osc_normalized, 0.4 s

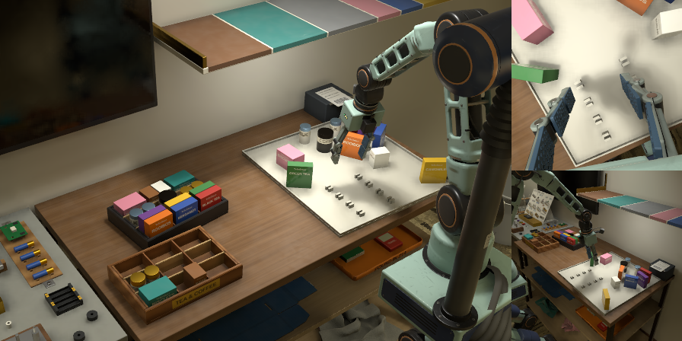R 500 -112 127, 24 -6 -97, -26 -97 -1, 72. Base. Camera -628 1072 1163, 66 -50 -56, -59 -81 3

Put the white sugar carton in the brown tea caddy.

[0.102, -0.590, 0.016, 0.018, 0.074, -0.073, -0.05, 0.000, 0.000, 0.000]
